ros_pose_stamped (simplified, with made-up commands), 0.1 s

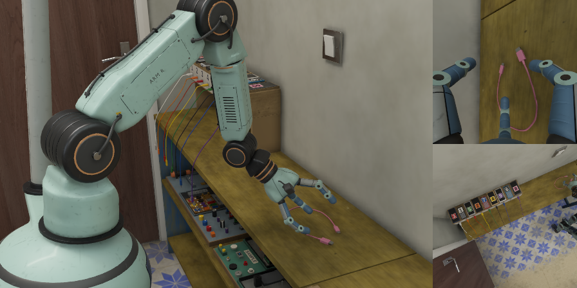R 514 -9 820, 58 -45 -68, -50 46 -73, 95, tips 0 -60 147, 45 26 147, -46 27 147. Base. Camera -145 -904 1460, 38 85 -37, 90 -43 -5
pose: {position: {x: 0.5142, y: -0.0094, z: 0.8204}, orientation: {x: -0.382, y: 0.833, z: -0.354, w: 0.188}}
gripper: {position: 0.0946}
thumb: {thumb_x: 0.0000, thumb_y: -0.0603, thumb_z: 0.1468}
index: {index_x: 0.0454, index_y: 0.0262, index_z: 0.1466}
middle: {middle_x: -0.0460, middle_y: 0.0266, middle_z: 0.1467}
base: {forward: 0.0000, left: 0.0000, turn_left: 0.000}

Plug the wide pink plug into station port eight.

pose: {position: {x: 0.5137, y: -0.0173, z: 0.8164}, orientation: {x: -0.329, y: 0.871, z: -0.332, w: 0.148}}
gripper: {position: 0.0758}
thumb: {thumb_x: 0.0000, thumb_y: -0.0523, thumb_z: 0.1468}
index: {index_x: 0.0356, index_y: 0.0203, index_z: 0.1426}
middle: {middle_x: -0.0360, middle_y: 0.0207, middle_z: 0.1437}
